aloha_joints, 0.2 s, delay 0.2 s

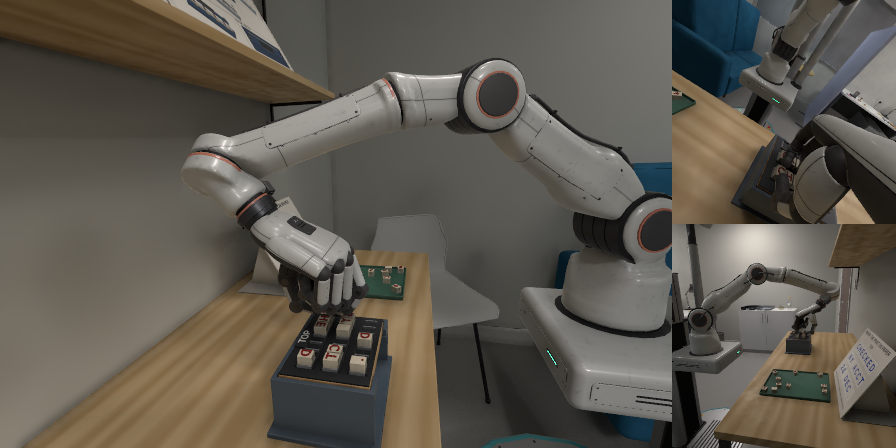R joints -20 47 61 -45 144 146, 560 202 102, -6 -7 -100, -100 2 5, 4, tips 24 48 155, 26 83 157, 9 63 92, -14 60 82, -31 58 75. Torso joints 440. Base. Camera 418 679 379, 24 -94 -24, -97 -24 -3
[-0.351, 0.821, 1.062, -0.793, 2.510, 2.551, 0.03, 0.024, 0.048, 0.155, 0.026, 0.083, 0.157, 0.009, 0.063, 0.092, -0.014, 0.060, 0.082, -0.031, 0.058, 0.075, 0.440, 0.000, 0.000, 0.000]

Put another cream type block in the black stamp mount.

[-0.351, 0.825, 1.065, -0.781, 2.493, 2.562, 0.00, 0.025, 0.053, 0.153, 0.026, 0.079, 0.155, 0.009, 0.063, 0.092, -0.014, 0.060, 0.081, -0.030, 0.058, 0.075, 0.440, 0.000, 0.000, 0.000]
